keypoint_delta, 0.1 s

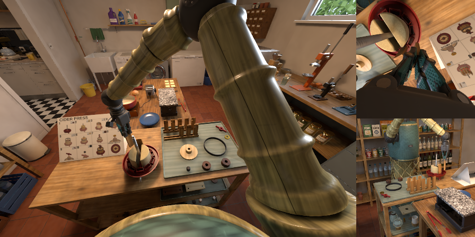R -301 506 478, 0 100 1, -81 -1 58, 8. Base. Head -8 40. Camera 742, 0 64 77, 100 0 0

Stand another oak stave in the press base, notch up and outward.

R513507482492500500508500496 E501500
